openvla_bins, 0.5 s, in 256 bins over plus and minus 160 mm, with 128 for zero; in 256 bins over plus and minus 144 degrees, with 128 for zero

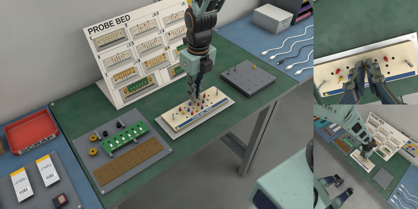R 130 -35 884, 5 69 72, 82 -44 36, 6. Base. Camera 690, -5 -69 -72

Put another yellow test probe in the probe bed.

129 137 137 128 128 128 0 128 128 128
